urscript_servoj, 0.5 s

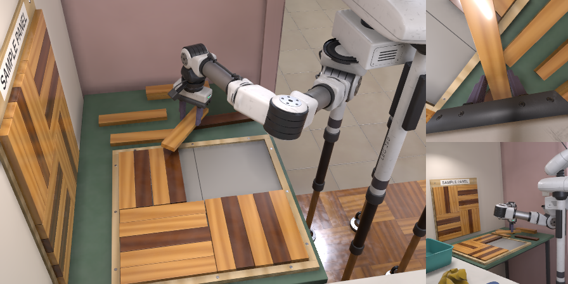R joints -45 104 86 118 -100 -85 -122, 670 -118 75, 9 -1 -100, 75 -66 7, 44. Torso joints 537. Base. Camera 904 984 977, -20 -72 -67, -96 27 0
servoj([-0.7773, 1.8108, 1.4965, 2.0514, -1.7391, -1.4864, -2.1291])
rq_move(152)
set_torso([0.537])
set_base([0.000, 0.000, 0.0000])

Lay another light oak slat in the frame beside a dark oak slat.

servoj([-1.0136, 1.8085, 1.4884, 2.0892, -1.7149, -1.4577, -2.3010])
rq_move(173)
set_torso([0.535])
